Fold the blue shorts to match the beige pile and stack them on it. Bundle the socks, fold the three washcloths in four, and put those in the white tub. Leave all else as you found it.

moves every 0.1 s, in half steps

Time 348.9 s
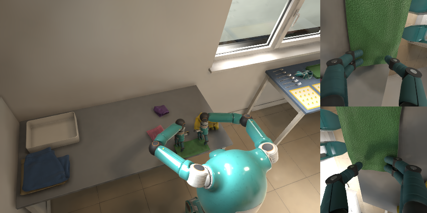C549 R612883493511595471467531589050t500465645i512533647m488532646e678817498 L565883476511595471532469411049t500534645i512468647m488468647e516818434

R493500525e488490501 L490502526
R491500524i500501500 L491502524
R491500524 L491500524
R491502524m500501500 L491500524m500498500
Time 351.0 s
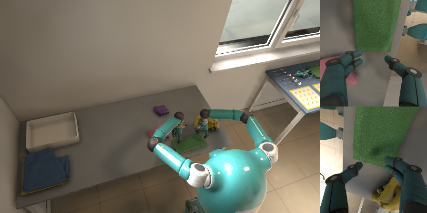C549 R609876503508599487436515576050t500465645i512533646m488533646e678810499 L557867486505599484534483408051t500534645i512467647m488466647e512807433

R504500495506466507500e512490503 L463478485510500502500
R504500495506466507500 L459480483509500504500
R504498497506466507500 L457482484509500504500
R503498495506466507500 L454484485510500502500
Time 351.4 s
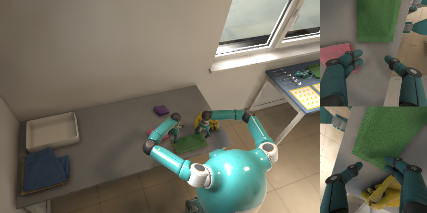C549 R609875502505600494418508557050t500465645i512533646m488533646e681808500 L549863483503600491534491406051t500534645i512467647m488466647e505804426

R503500495506466507500 L450486483510500502500
R504500497506466507500 L451486482509500504500
R504500497506466507500 L453488483507500503500
R504500497504466506500 L453488483505500503500
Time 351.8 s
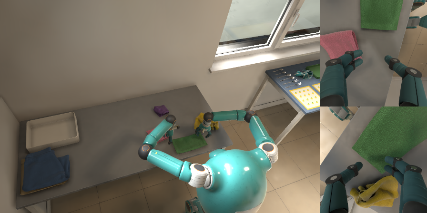C549 R610875501501600499406501535050t500465645i512533646m488533646e684808500 L538860479500600499534498406051t500534645i512467647m488466647e500800416

R504502497502466505500 L450488483
R502504496499466506500 L449488483
R502504496499466506500 L445490481
R504504497499466506500 L443490480
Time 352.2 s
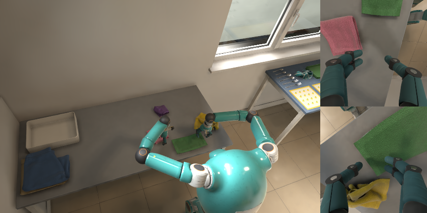C549 R610876501496600500401496509050t500465645i512533646m488533646e687808500 L527857475500600500534500406051t500534645i512467647m488466647e496797407

R504506497499466506500 L441490479
R502508496499464506500 L439490478
R502508496499464506500 L438492478
R503508499498468504500 L439494478
